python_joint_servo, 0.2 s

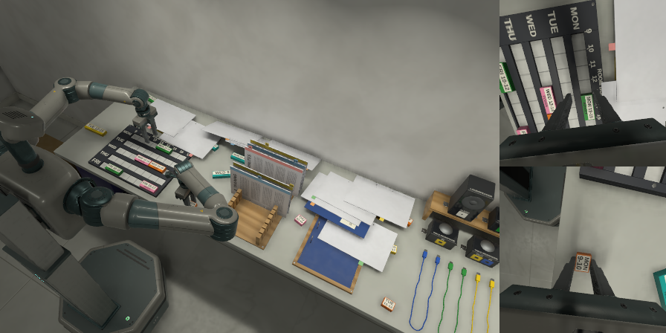R joints 75 69 -93 134 74 -82 -27, 412 -336 23, 0 0 -100, 100 6 0, 35. L joints 87 22 -92 93 -93 87 -18, 622 61 89, 0 0 -100, 100 0 0, 54. Torso joints 655. Base. Camera -234 -987 1387, 56 30 -77, 49 -87 2
right.servo_j([1.308, 1.201, -1.619, 2.341, 1.296, -1.428, -0.464])
right.gripper.move(0.035)
left.servo_j([1.516, 0.387, -1.600, 1.630, -1.630, 1.520, -0.321])
left.gripper.move(0.054)
torso.move(0.655)
base.move(0.000, 0.000, 0.000)

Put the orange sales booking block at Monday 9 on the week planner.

right.servo_j([1.308, 1.203, -1.618, 2.342, 1.298, -1.427, -0.466])
right.gripper.move(0.000)
left.servo_j([1.516, 0.538, -1.601, 1.733, -1.629, 1.526, -0.360])
